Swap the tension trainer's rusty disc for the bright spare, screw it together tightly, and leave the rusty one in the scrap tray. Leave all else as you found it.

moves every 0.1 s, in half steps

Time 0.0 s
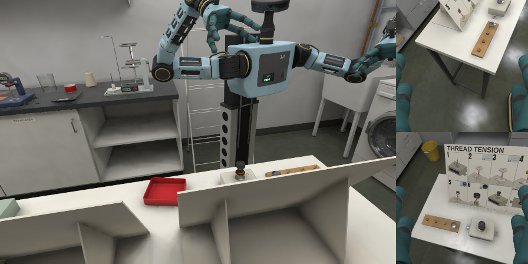C527 R526509408544551426411514456112t519434631i519566631m481566631r481434631e463539479 L651539428442560444439514578112t519566631i519434631m481434631r481566631e694558513

R501498504 L501498502
hold
hold
L499500504
R499500503
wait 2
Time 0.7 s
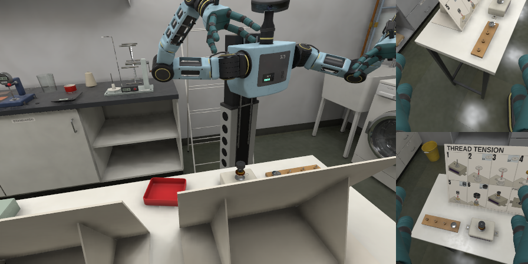C527 R526509408544551426411514456112t519434631i519566631m481566631r481434631e463539479 L650539428442560444439514578112t519566631i519434631m481434631r481566631e694558514

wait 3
B500498499
B498491496
B496482493
R492500501 B495473489
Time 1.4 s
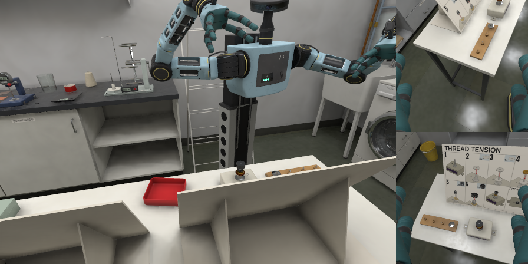C527 R523508408543551426411513457112t519434631i519566631m481566631r481434631e459539479 L647539427441559445440514579112t519566631i519434631m481434631r481566631e690558511

B494465485
B492458482
B490452480
B489446477
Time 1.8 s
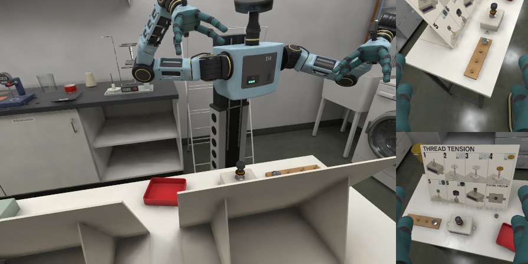C527 R499509404539551424409514462112t519434631i519566631m481566631r481434631e439539479 L624539417439559448444514582112t519566631i519434631m481434631r481566631e672558499

B488442475
L496498501 B487439474
B487437474
B487437474
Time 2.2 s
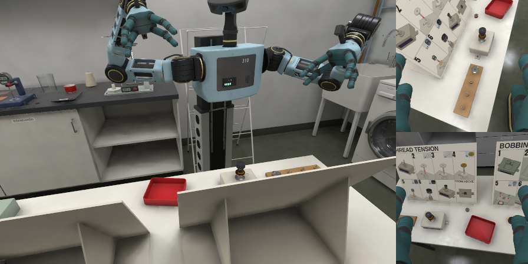C527 R464509403533551421406514469112t519434631i519566631m481566631r481434631e411539481 L590539406435560453451514586112t519566631i519434631m481434631r481566631e645558484

B488438474
B488440474
B489443476
B489448478
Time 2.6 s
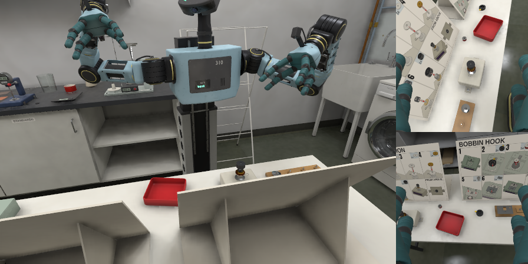C527 R433509403528551419404514476112t519434631i519566631m481566631r481434631e383539486 L559539397432560458457514589112t519566631i519434631m481434631r481566631e616558471

B491454480
B492461483
B494468487
B495476490
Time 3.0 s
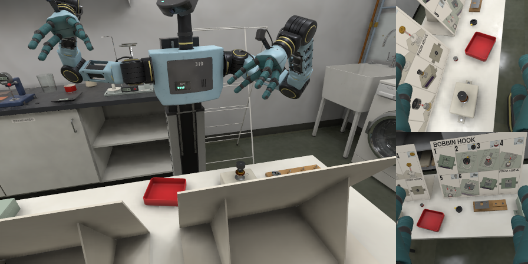C527 R408509405524551417403514481112t519434631i519566631m481566631r481434631e364539490 L533539392430560461462514591112t519566631i519434631m481434631r481566631e596558463

B497485494
hold
hold
hold
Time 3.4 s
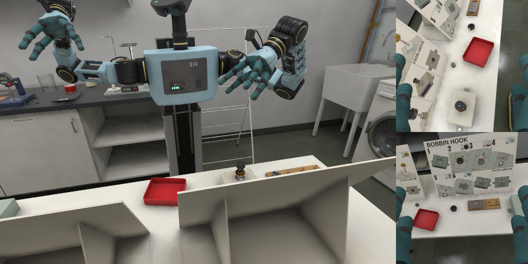C527 R401509406522551417403514482112t519434631i519566631m481566631r481434631e360539491 L526539391429560462463514592112t519566631i519434631m481434631r481566631e592558462

hold
hold
hold
hold
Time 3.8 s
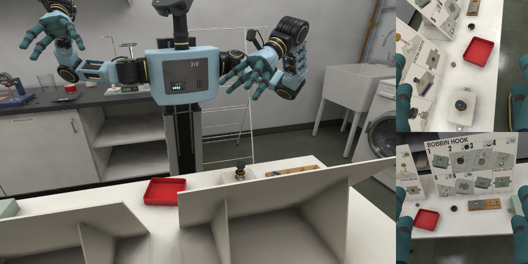C527 R401509406522551417403514482112t519434631i519566631m481566631r481434631e360539491 L527539391429560462463514592112t519566631i519434631m481434631r481566631e592558461

hold
hold
L501500502501502497500t500488500i500512500m500512500r500488500
L501504502503502495500
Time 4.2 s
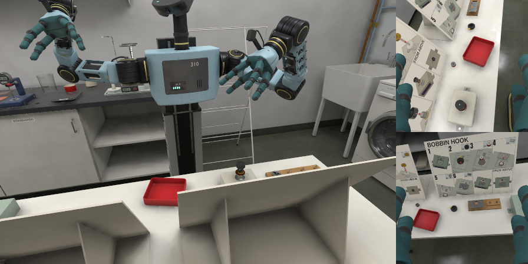C527 R401509406522551417403514482112t519434631i519566631m481566631r481434631e360539491 L527539391429560462463514592112t519566631i519434631m481434631r481566631e592558461

L502510499503504489500t500489500i500511500m500511500r500489500
L503520497503508484500t500489499i500511499m500511499r500489499
L504532492506510479500t500489498i500511500m500511500r500489500
L505542488508512474500t500489493i500511495m500511495r500489495
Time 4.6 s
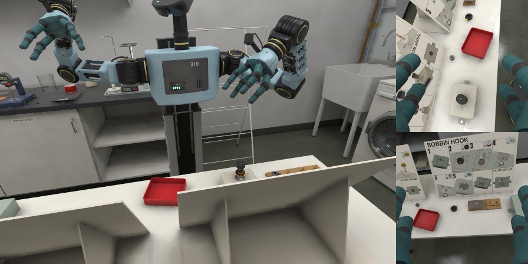C527 R401509406522551417403514482112t519434631i519566631m481566631r481434631e360539491 L527542390433567467469515594080t519547631i519451631m481451631r481549631e591556459

L504554486510514472500t500485485i500512488m500512488r500488488
L506558485509514470500t500485483i500517482m500517482r500483482
L506564485508514468500t500488487i500514485m500514485r500486485
L506566485508514466500t500491491i500511488m500511488r500489488
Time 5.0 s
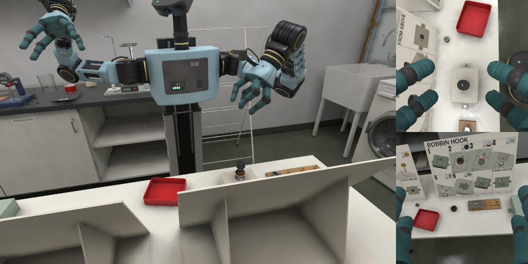C527 R401509406522551417403514482112t519434631i519566631m481566631r481434631e360539491 L528553387444580477479514597044t519529613i519469616m481469616r481531616e587554455

L506568485508514466500t500492496i500508493m500508493r500492493
L506568485508514466500i500508496m500508496r500492496
L505570488508514466500t500495499i500502498m500502498r500498498
L505572488510514465500i500504499m500504499r500496499
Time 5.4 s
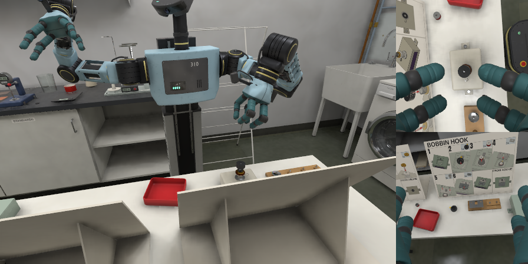C527 R401509406522551417403514482112t519434631i519566631m481566631r481434631e360539491 L529565385458590485490512599028t519521609i519477610m481477610r481523610e583553451

L503570489509514463500t500498499i500504498m500504498r500496498
L501570491509514463500t500495497i500509495m500509495r500491495
L502566493507514464500t500498500i500503499m500503499r500497499e472484478
L503564495507514464500t500501501i500500501m500500501r500500501e473484481
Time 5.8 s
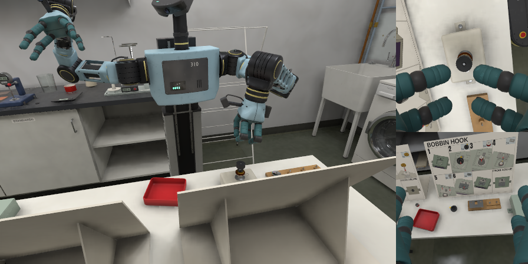C527 R401509406522551417403514482112t519434631i519566631m481566631r481434631e360539491 L530579383481598495502506600017t519517607i519483606m481483606r481517606e578552447

L501554497507512468500e474488483
L500542500505510475500i500498502m500498502r500502502e476490485
L501528502503506482500e486484490
L501516502503504489500
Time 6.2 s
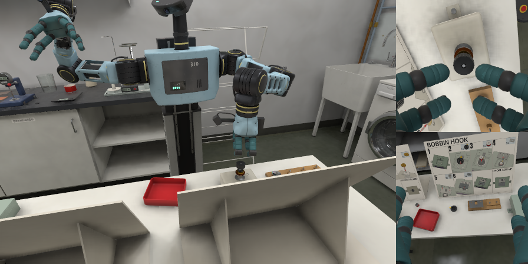C527 R401509406522551417403514482112t519434631i519566631m481566631r481434631e360539491 L530588382497600500510501600022t519519609i519481609m481481609r481519609e574549445

L501508504500502494500
hold
hold
hold
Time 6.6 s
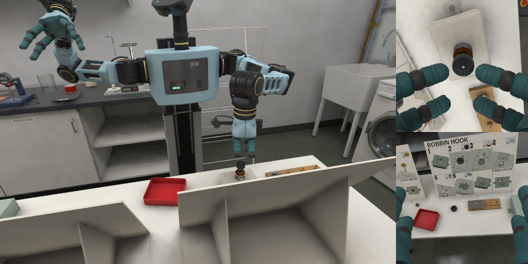C527 R401509406522551417403514482112t519434631i519566631m481566631r481434631e360539491 L530589382500600500511500599022t519519609i519481609m481481609r481519609e573548444

hold
hold
L503498503
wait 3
L499506504500504500500t500496500i500504500m500504500r500496500
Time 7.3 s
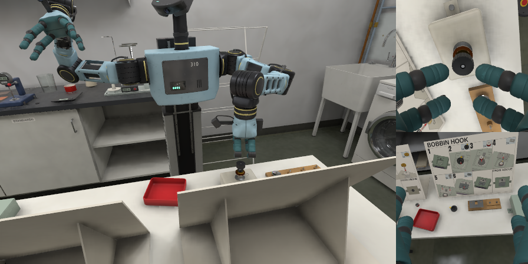C527 R401509406522551417403514482112t519434631i519566631m481566631r481434631e360539491 L531589382500600500511500599022t519519609i519481609m481481609r481519609e573548444

L499516504500508500500t500498499i500504498m500504498r500496498
L499530504500514500500t500497500i500503500m500503500r500497500
L499540504500520500500t500497499i500504498m500504498r500496498
L499544504500522500500t500500501i500500501m500500501r500500501
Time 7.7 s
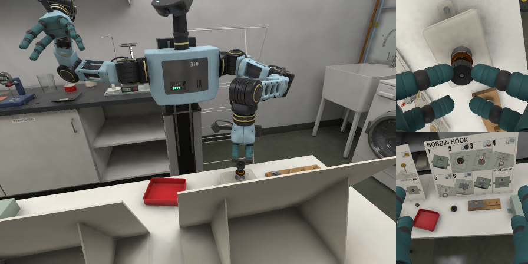C527 R401509406522551417403514482112t519434631i519566631m481566631r481434631e360539491 L530594383500600500518500598014t519515608i519485608m481485608r481515608e574550445

L499540504500520500500t500497499i500505498m500505498r500495498
L501532504500516500500t500500501i500499501m500499501r500501501
L501524504500512500500
hold
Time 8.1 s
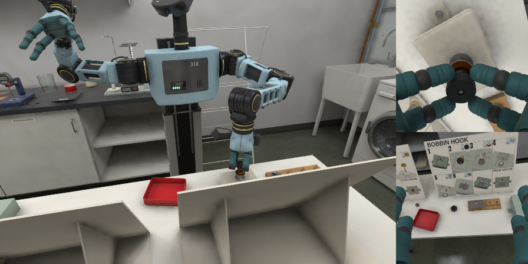C527 R401509406522551417403514482112t519434631i519566631m481566631r481434631e360539491 L530601383500600500529500596013t519515609i519486609m481486609r481514609e574553445

hold
L501500502
Lt500495500i500505500m500505500r500495500
hold
Lt500495500i500505500m500505500r500495500
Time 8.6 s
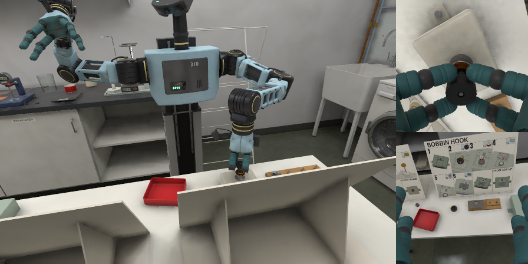C527 R401509406522551417403514482112t519434631i519566631m481566631r481434631e360539491 L530601383500600500530500595006t519511609i519489609m481489609r481511609e574553445

Lt500495500i500505500m500505500r500495500
Lt500495500i500505500m500505500r500495500
Lt500495500i500505500m500499500r500501500
Lt500499498i500502498m500502498r500498498
Lt500497496i500506495m500507495r500493495
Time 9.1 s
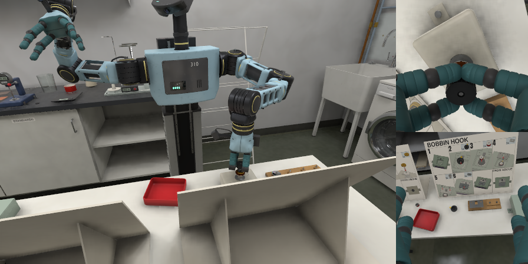C527 R401509406522551417403514482112t519434631i519566631m481566631r481434631e360539491 L530601383500600500530500595000t519506610i519493610m481490609r481509609e574553445

Lt500495495i500508493m500510493r500491493
Li500507494r500492494
Li500507495
Lr500494496
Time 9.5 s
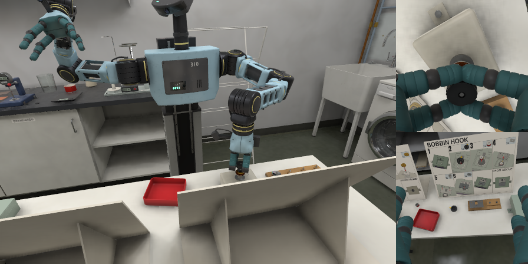C527 R401509406522551417403514482112t519434631i519566631m481566631r481434631e360539491 L530601383500600500530500595000t519506608i519494608m481493608r481505607e574553445

L501496504500496500500
L501498504500478500500
L501498504500452500500t500495497
L501498504498418501500m500508495
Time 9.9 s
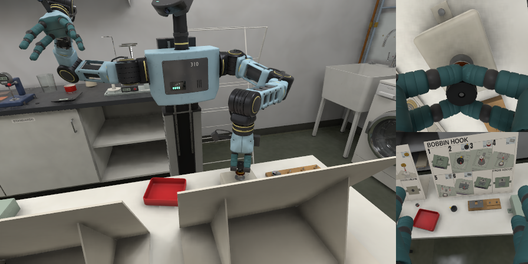C527 R401509406522551417403514482112t519434631i519566631m481566631r481434631e360539491 L530601383500600501518499598000t519506608i519494608m481493608r481505607e574553445

L501496504498392501500
L501496504500376500500t500494496i500508494m500509494r500493495
L501498504500372500500t500494495i500509493m500510492r500492494
L501498504500370500500t500493494i500510492m500511491r500491493
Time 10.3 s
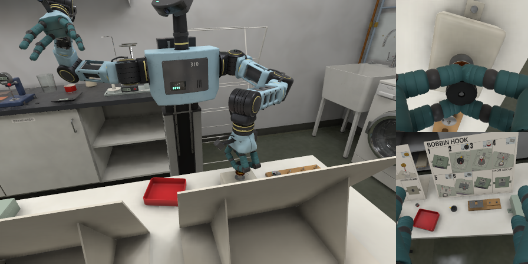C527 R401509406522551417403514482112t519434631i519566631m481566631r481434631e360539491 L530601383500600501449499586000t519505608i519494608m481494608r481505607e573554445

L501498504497370499500
L501498504499370498500r500491493
L501496504500370500500
L501496504500370500500e492518501
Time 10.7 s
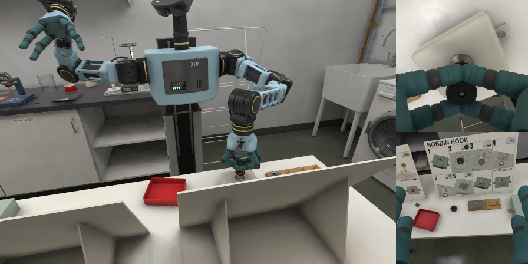C527 R401509406522551417403514482112t519434631i519566631m481566631r481434631e360539491 L530601383500600501402500522000t519505608i519494608m481494608r481505607e573556445

L501498504497372499500
L501498504497372499500i500510492
L501496504499370498500
L501496504500370500500
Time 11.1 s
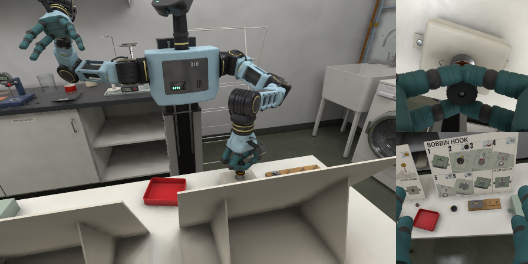C527 R401509406522551417403514482112t519434631i519566631m481566631r481434631e360539491 L530601383500600500417500445000t519505608i519495608m481494608r481505607e572559446

L501496504500370500500
L499498504498370501500
L501498504499370498500e496504499
L501496504499372498500
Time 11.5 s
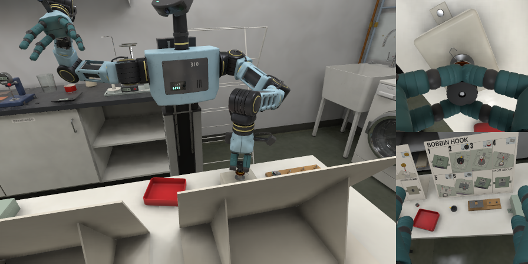C527 R401509406522551417403514482112t519434631i519566631m481566631r481434631e360539491 L530601383500600500483500401000t519505608i519495608m481494608r481505607e571561446

L501496504500372500500
L499496504500370500500e503496501
L501496504500370500500
L501496504500370500500
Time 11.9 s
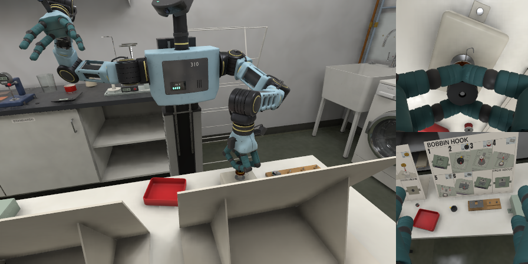C527 R401509406522551417403514482112t519434631i519566631m481566631r481434631e360539491 L530601383500600501551500414000t519505608i519495608m481494608r481505607e571560446

L501496504500370500500e500498500
L501496504500370500500
L501496504499370498500e499496498
L501498504499372498500
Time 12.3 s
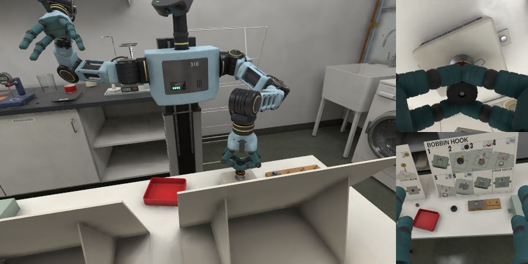C527 R401509406522551417403514482112t519434631i519566631m481566631r481434631e360539491 L530601383500600501597500478000t519505608i519495608m481494608r481505607e571561446

L501496504500374500500t500493495
L501496504498392501500t500496497i500506495m500507494r500495496
L501498504498420501500t500503500i500499499m500499499r500502500
L501498504498474501500t500507501i500493501m500494501r500508502
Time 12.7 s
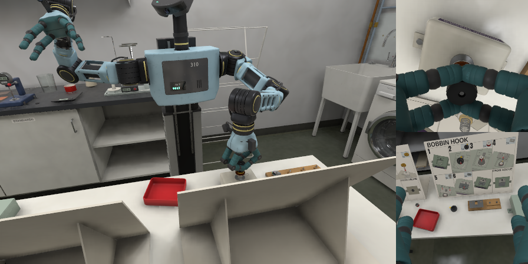C527 R401509406522551417403514482112t519434631i519566631m481566631r481434631e360539491 L530601383500600500585500553000t519506608i519494608m481493608r481505607e570562446

L501498504500526500500t500507501i500493501m500494501r500508502
L501498504500576500500m500495501r500507502
L501498502500608500500i500497501r500505501
L501498502500624500500r500502501
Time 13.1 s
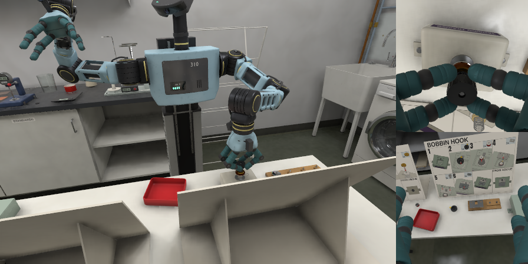C527 R401509406522551417403514482112t519434631i519566631m481566631r481434631e360539491 L530601383500600500598500522009t519513609i519488609m481488609r481513609e571561446

L503500501500628500500
L503500501500630500500r500499500
L501498504500630500500
L501498504500630500500
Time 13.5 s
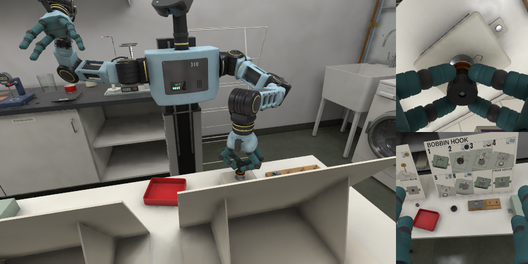C527 R401509406522551417403514482112t519434631i519566631m481566631r481434631e360539491 L530601383500600500583500444010t519513609i519487609m481487610r481513609e572558446

L501498504500630500500
L503498501500628500500
L501500502500628500500
L501498502501628502500
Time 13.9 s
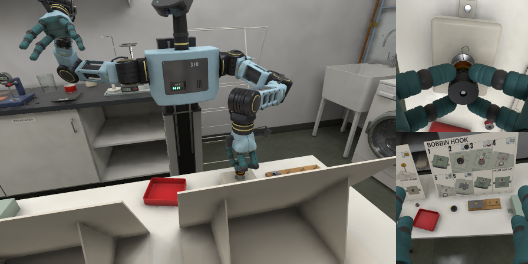C527 R401509406522551417403514482112t519434631i519566631m481566631r481434631e360539491 L530601383501600500527500404010t519513609i519487609m481487610r481513609e573555445

L501500504501630502500
L503498503500630500500
L503498501498630501500
L501498502500630500500
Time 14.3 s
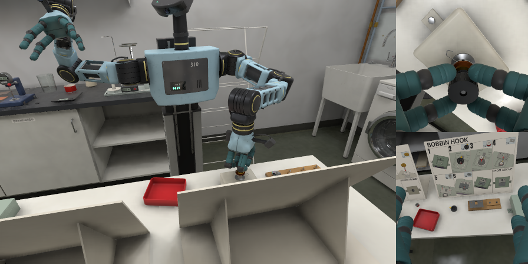C527 R401509406522551417403514482112t519434631i519566631m481566631r481434631e360539491 L530601383500600500440500420010t519513609i519487609m481487610r481513609e574553445

L501498502500628500500
L501498502500628500500
L501498502501630502500
L501500504501630502500
